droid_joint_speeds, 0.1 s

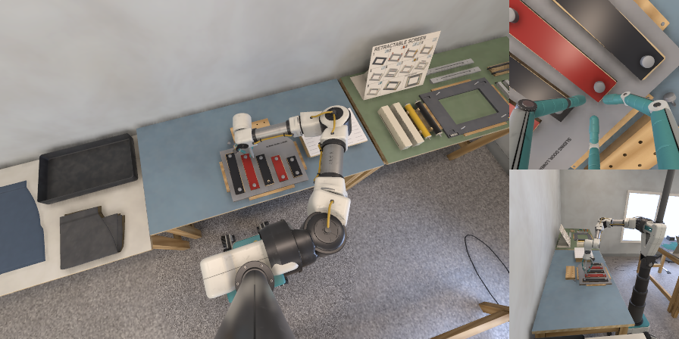R joints 85 37 -112 108 75 -72 66, 534 -148 57, 1 -7 -100, 99 16 0, 30, tips 0 -21 199, 19 11 199, -19 11 199. Torso joints 500. Base. Camera 30 -25 1139, 34 -11 -93, -30 -95 0

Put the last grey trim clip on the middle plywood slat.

[-0.13, -0.38, 0.17, -0.51, -0.18, 0.08, 0.56, 0.83, 0.000, 0.000, 0.000, 0.000, 0.000, 0.000, 0.000, 0.000, 0.000, 0.000, 0.000, 0.000, 0.00]
